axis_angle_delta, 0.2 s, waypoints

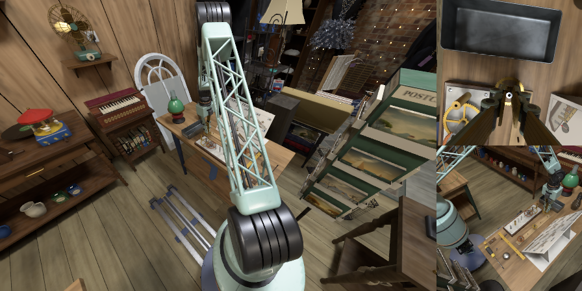R 740 -492 842, 0 0 -100, -1 -100 0, 11. Base. Camera 36 149 1597, 48 -53 -70, -74 -67 0

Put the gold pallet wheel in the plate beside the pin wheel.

position: 0.0 0.0 3.8; rotation: 0.70 0.71 0.00 0.1; gripper: 0.0
